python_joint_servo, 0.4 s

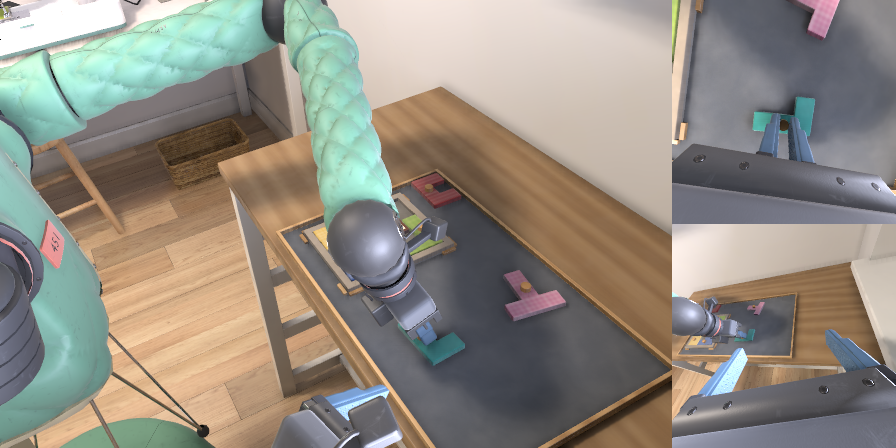R joints 82 128 -70 138 -65 37 -9, 433 -571 1000, 80 28 -52, 30 -95 -6, 110. L joints 100 -3 -99 104 -102 85 111, 575 -311 801, 35 0 -94, 3 -100 1, 13. Torso joints 452. Camera 297 -813 1460, 25 74 -63, 91 -40 -9
right.servo_j([1.428, 2.240, -1.214, 2.416, -1.143, 0.653, -0.160])
right.gripper.move(0.110)
left.servo_j([1.754, -0.057, -1.721, 1.824, -1.776, 1.481, 1.934])
left.gripper.move(0.013)
torso.move(0.452)

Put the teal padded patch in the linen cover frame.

right.servo_j([1.427, 2.240, -1.213, 2.416, -1.143, 0.653, -0.158])
left.servo_j([1.780, -0.017, -1.687, 1.855, -1.754, 1.475, 1.830])
left.gripper.move(0.000)
